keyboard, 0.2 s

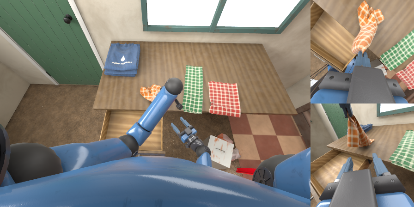R 138 804 299, -53 18 83, 84 0 54, 61. L 46 687 400, -15 95 28, 88 0 48, 3. Base. Camera 1714, 0 88 47, 100 0 0

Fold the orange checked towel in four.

R> d6 r2 w3 q4 z3 L> e4
